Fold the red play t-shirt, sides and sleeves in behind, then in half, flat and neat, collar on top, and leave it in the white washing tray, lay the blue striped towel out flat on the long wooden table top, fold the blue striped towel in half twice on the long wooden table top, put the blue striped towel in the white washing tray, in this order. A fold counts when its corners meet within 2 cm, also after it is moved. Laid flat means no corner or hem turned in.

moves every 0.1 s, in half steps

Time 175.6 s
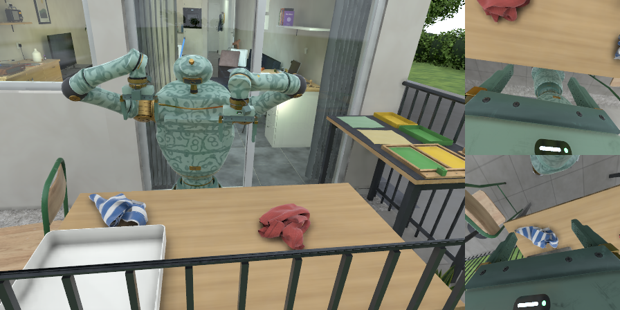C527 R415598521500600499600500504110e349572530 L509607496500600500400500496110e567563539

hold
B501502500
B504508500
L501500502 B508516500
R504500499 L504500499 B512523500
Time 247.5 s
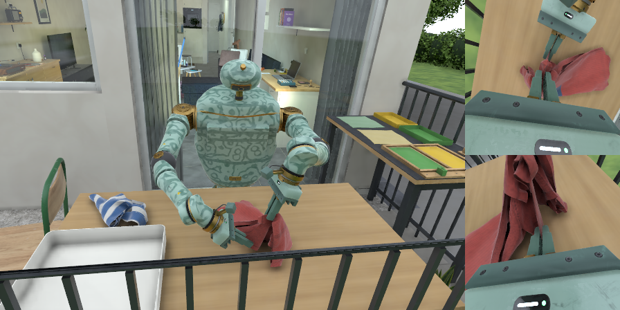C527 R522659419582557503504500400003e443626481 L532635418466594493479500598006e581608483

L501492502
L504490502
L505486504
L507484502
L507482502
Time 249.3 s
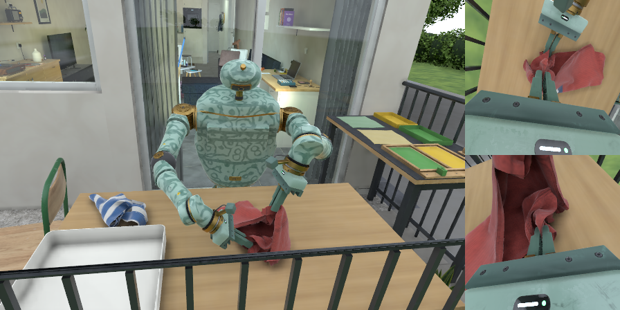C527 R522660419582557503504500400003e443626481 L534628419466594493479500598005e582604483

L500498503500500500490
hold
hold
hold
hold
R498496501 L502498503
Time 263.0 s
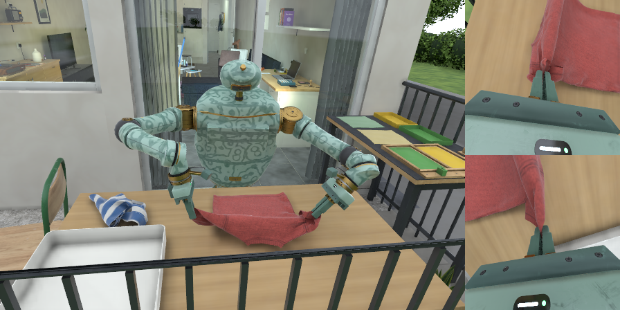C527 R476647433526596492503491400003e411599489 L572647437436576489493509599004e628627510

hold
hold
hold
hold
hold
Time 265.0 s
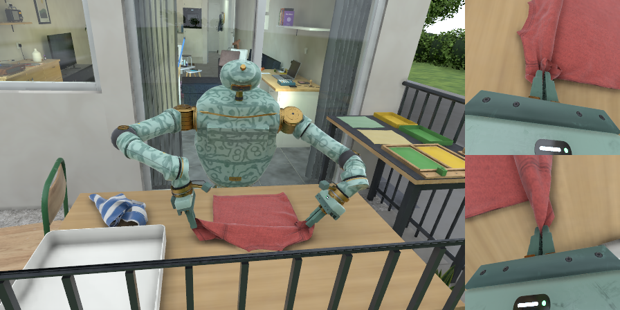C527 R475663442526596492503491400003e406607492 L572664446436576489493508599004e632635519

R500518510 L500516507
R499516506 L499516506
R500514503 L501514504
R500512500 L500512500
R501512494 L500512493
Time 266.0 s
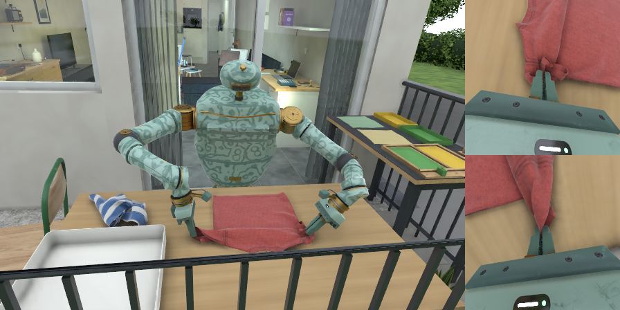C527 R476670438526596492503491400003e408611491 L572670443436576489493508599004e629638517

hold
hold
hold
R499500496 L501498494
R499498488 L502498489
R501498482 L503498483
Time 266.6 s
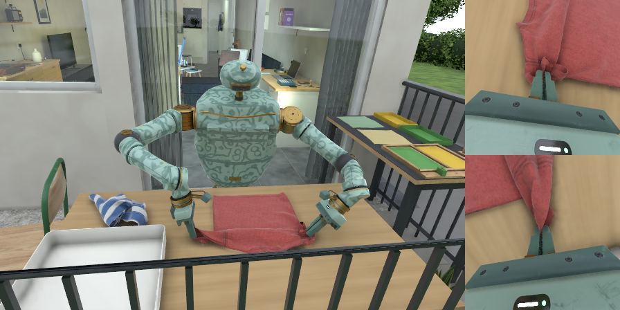C527 R476670437526596492503491400003e409611491 L572670441436576489493508599004e628638516

R502496479 L503498480
R501496474 L503496478
R500496473 L502496476
R500496473 L504496475
R500496473 L503496473
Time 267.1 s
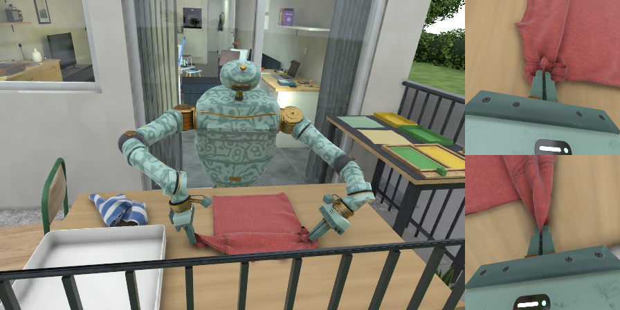C527 R476669429526596492503491400003e413610488 L573669434436576489493508599004e624637511

R500496473 L505496474
R501496474 L504496475
R501496477 L503496478
R502496479 L501496482
R500498483 L502496486
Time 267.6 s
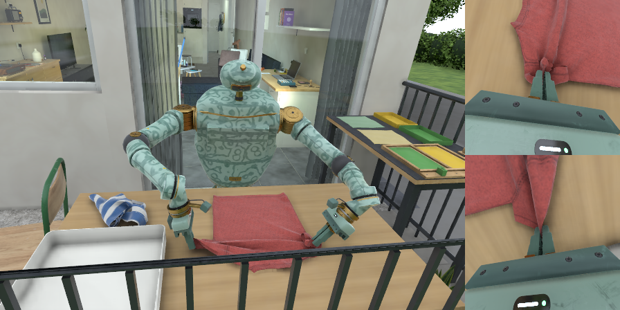C527 R476668423527596492503491400003e419610485 L574668428436576489493508599004e620636506

R501498487 L502498489
hold
hold
hold
hold
hold
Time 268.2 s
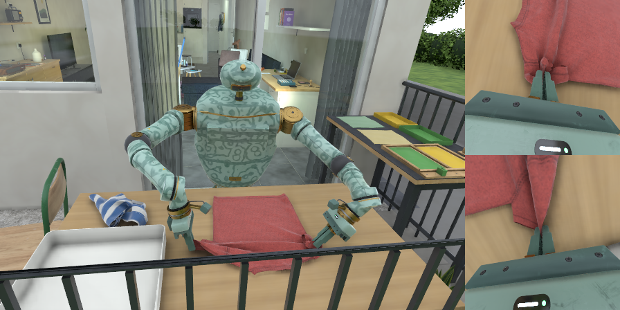C527 R476668421526596492503491400003e420610485 L574668427436576489493508599004e618635504

R499500498 L504496499501502504500
R499502496 L510494497499502508500
R499504496 L515494497498500511500
R499504496 L518494497499500513500
R498504494 L519492499499500516500
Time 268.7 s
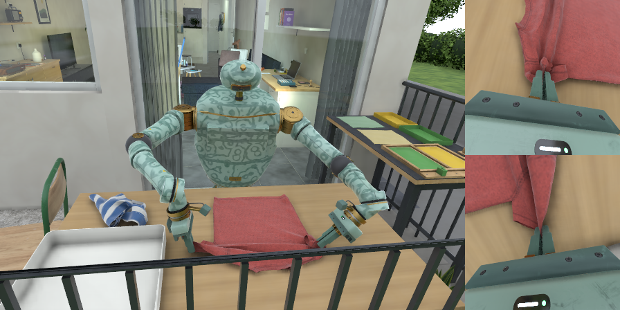C527 R476669420527596492503491400003e421611484 L577667426430571489493508599004e618635504

R498504494 L518492497499500516500
R499502496 L516494498500500510500
R498502497 L510494497500500507500
L507494500
hold
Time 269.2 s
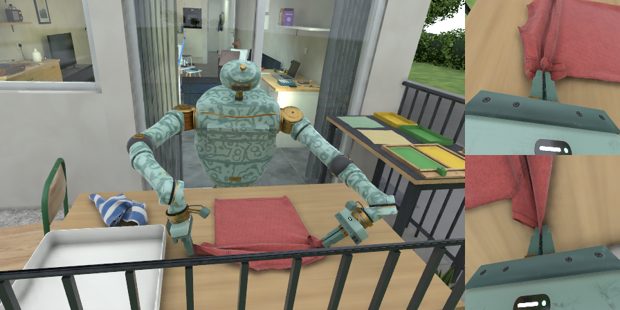C527 R476670419527596492503491400003e422611484 L580666425424564489492508599004e618635504

L501498502500500500500
L501500502
hold
hold
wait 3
R498498501501500502508 L501498502500500500510
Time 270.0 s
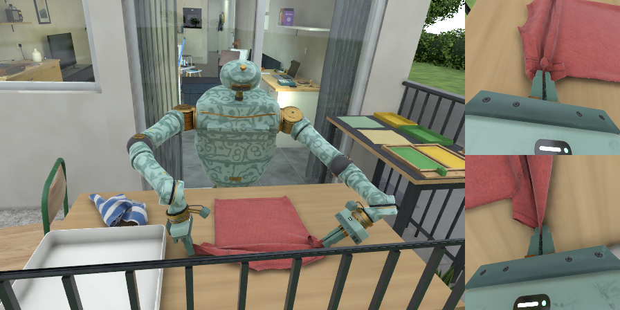C527 R476670419527596492503491400003e422611484 L580666425424564489492508599004e618635504

R498498501501500502519 L498498501500500500522
R500498500
R501498502498498501511 L496498501500500500512
R501498502 L496498501
R500498500500500500500
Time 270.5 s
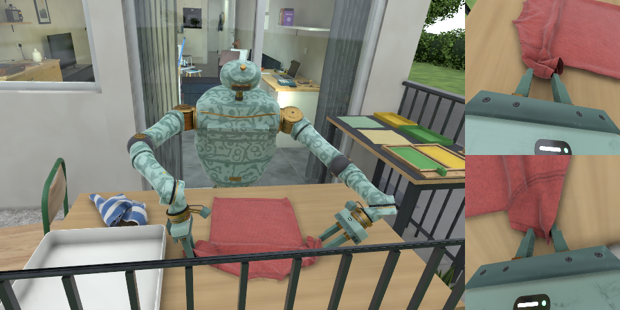C527 R476670419526596492503491400033e423611484 L580666425424564489492508599038e617635504

R498490501 L504494502500500497500
R497480502 L515486504501500494500
R494468502499498498500 L526476505501498492500
R492458503499498498503 L534472505501498492503
R490454503498498501500 L535468507502498489500
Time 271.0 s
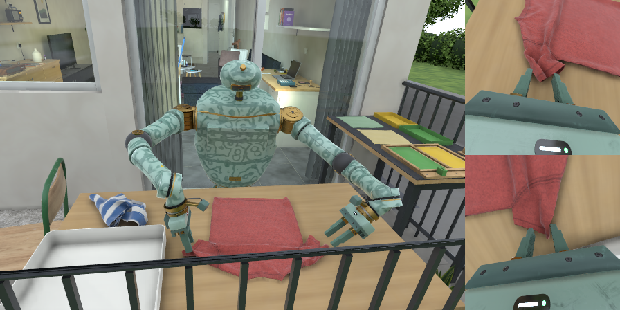C527 R475664419526596492504491400033e421608484 L584662426427568489491507599041e620632504

R491452504498496501500 L530466508504496485500
R496458508498492501500 L520468510505496484500
R498462511500490503500 L513470515508494484500
R499466518502484506500 L509470518510490483500
R500468527502480509500 L505472524511486482500
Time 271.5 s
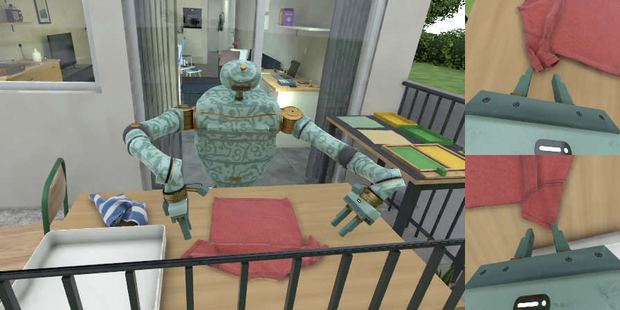C527 R473654422524597494513491401036e420601485 L590654429439578490486503599041e624626506

R500470534500474510500 L502472530513482481500
R500472537498470511500 L502474536515480479500
R501474542499468513500 L502474536515480479500
R502476543501468514500 L503476538516480481500
R501478542501468514500 L504476539517480483500
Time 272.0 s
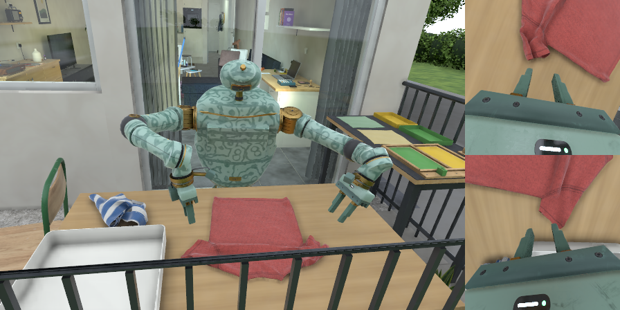C527 R473647432514599498539493408036e418594487 L590648437456589491469494595041e631619510

R501478542501466514500 L503478538517480483500
R501480542501468514500 L502480536515480484500
R501482539499470513500 L500480534515480484500
R501484532500476510500 L502482530512484486500
R501486524500482507500 L502486523509488488500
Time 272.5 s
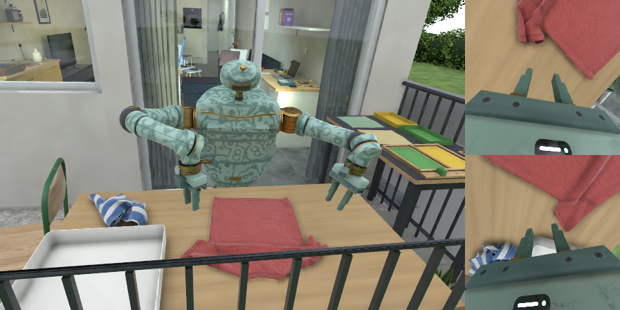C527 R474642442501600500565499424036e417587488 L591642447472596497450488586041e633612512

R499492513501490504500 L499494513505494494500
L501498504
hold
R501498502500500500500
hold
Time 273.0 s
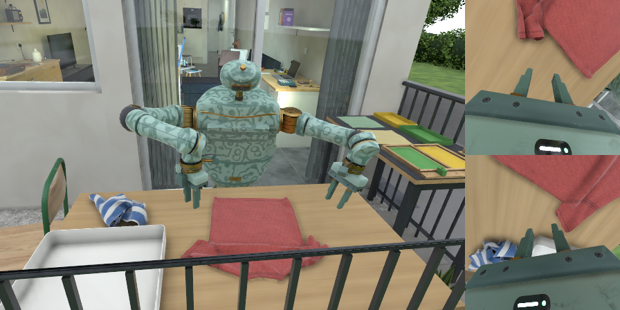C527 R474642443500600500567500426036e417586489 L591642448474597499448487584041e634611512

hold
L498498501
L497496500
hold
L498498501
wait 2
B501501500
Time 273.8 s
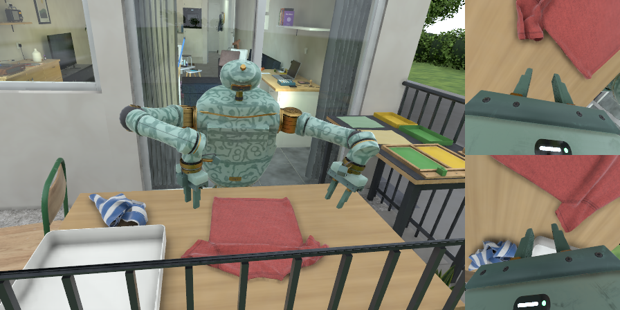C527 R474642443500600500567500426036e418586489 L591641448474597499448487585041e633610512

B504502500
B509504500
B513506500
B515508499
B515508499
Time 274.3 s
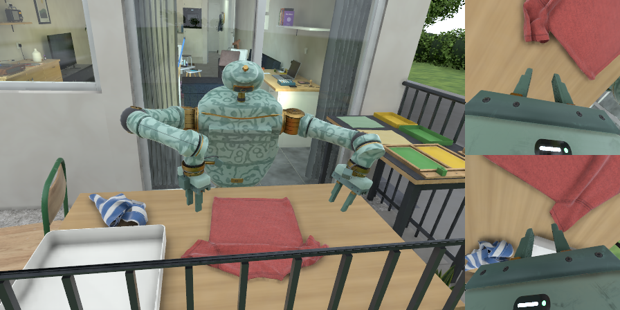C527 R476642438500600500567500426036e420586484 L593642443474597499448487585041e636611507

B514507500
B511506500
B506504500
hold
hold
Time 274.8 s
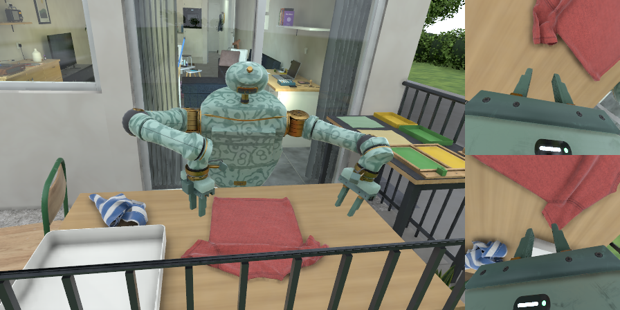C527 R479642434500600500567500426036e423586479 L596642438474597499448487585041e639611502

hold
hold
hold
hold
R511500512500496500500 L497500500500494500500
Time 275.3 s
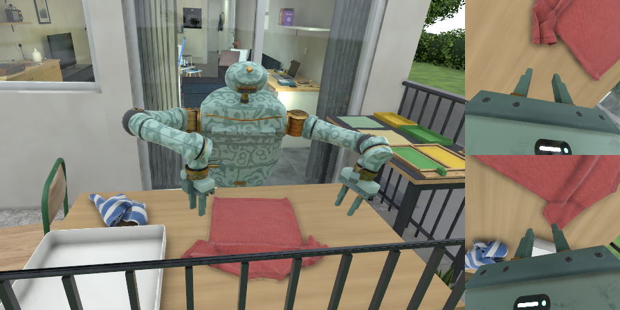C527 R479642434500600500567500426036e423586479 L596641439474597499448487585041e639610502

R523500521502492499500 L498502497502488499500
R534500530502488499500 L496504495503484498500
R539500536503486498500 L495504494502482496500
R543502538503486498500 L495506494502480496500
R548502542502484496500 L494506492503476498500
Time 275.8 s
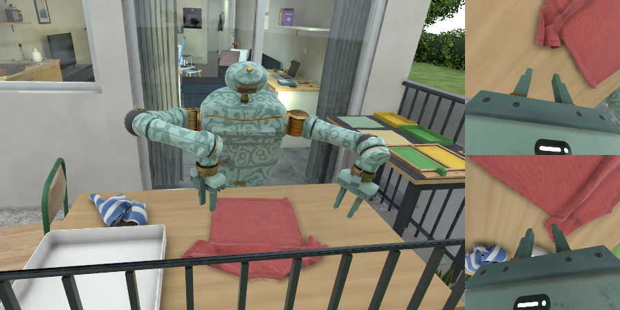C527 R486642441501600502574501433036e425586478 L595643437476597497438487577041e638610501

R552502547502482496500 L494506492503474498500
R556502549503480498500 L494506492502472496500
R557502550503480498500 L493506490504470495500
R557502550503480498500 L493508490504470495500
R558502549505480496500 L492508489504468495500
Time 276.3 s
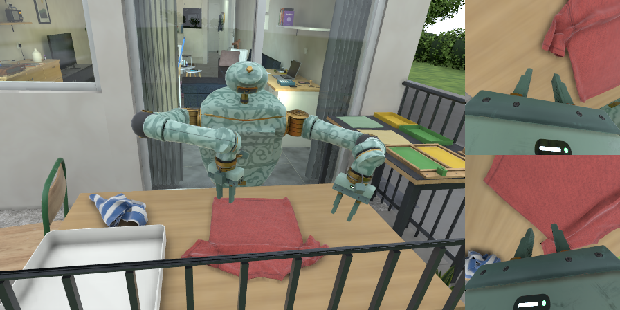C527 R501643453502600504584500447036e433586475 L593645434481598495420487558041e636609499

R557502547505482496500 L491508492505468496500
R556504546503482498500 L492508489505466496500
R556504543503482498500 L492510489504466495503
R555506541503482498500 L492510489504466495500
R556506539503484498503 L493508490504466495500
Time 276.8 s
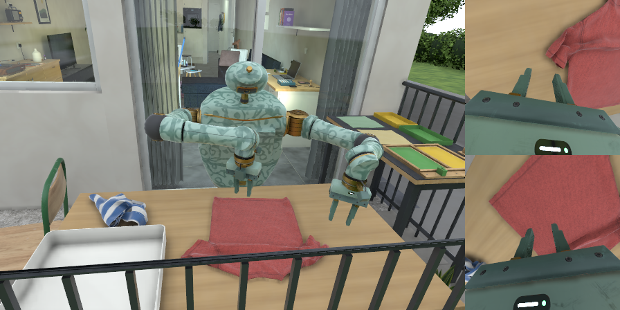C527 R516644465503600508592500462036e444587472 L591648431487599495405489530044e633608496

R560510541503484498500 L490508490504466495500
R561512542503484498504 L490508490504466495500
R564516543503482498500 L493508490504466495500
R566518543503482498500 L493508490502468496500
R566518543504482499500 L493508490503470498500
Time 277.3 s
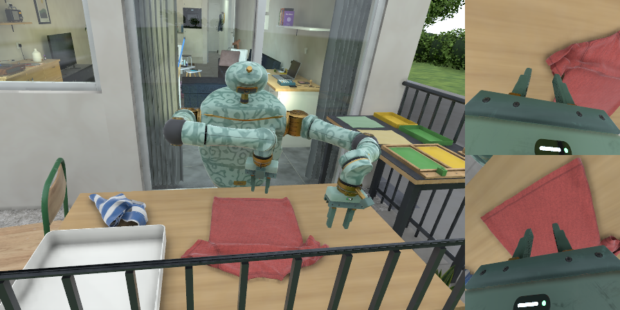C527 R534648477503599512598500479040e460590470 L589651428494600495400493495044e629606492

R565520541503482500503 L491508492505470496500
R563520538502484499500 L492506493504470495500
R560520538503484498500 L492506493502474496500
R557518537503484498500 L492504493503476498500
R554518533502486499503 L494506495503478498500
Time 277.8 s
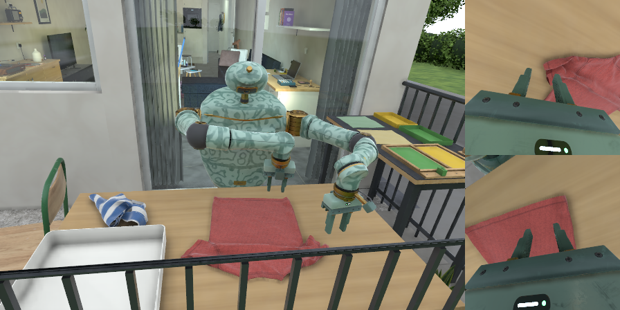C527 R551654487500599516600501494043e479594473 L587653425498600498405497470044e625604489

R549516529502488499500 L494504495502480496500
R542514526502490499500 L496504495500482497500
R534510522502492499500 L496502498502486499500
R526508518502494499500 L498502497502488499500
R514504509502496499500 L499500498
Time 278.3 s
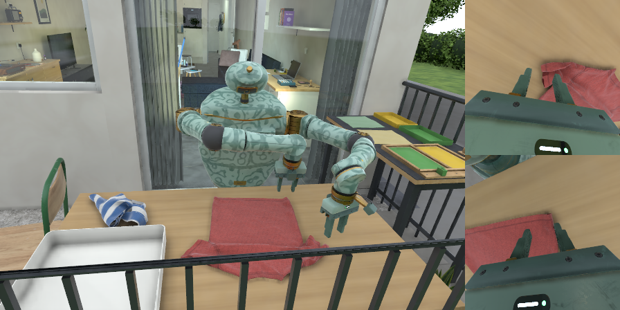C527 R561658493499598517600500503046e490597477 L586654424500600500411500455044e622604487

R505500504499498498503
hold
R498498501500500500500
hold
hold
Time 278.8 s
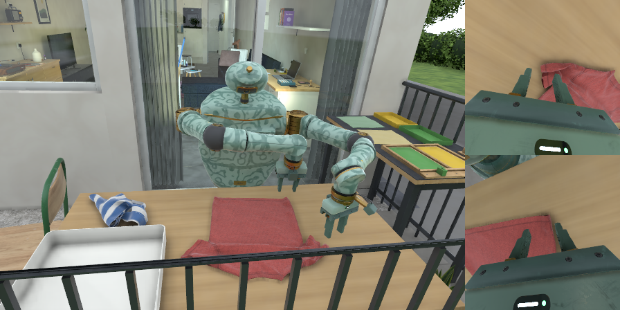C527 R562658494499598517600500504049e491597477 L586654424500600500411500454044e622604487

hold
R502504503 L492506509500492500500
R505508504497500500500 L483514515500484500500
R507512502 L475522521500478500500
R507514502494500499500 L471524521500474500500
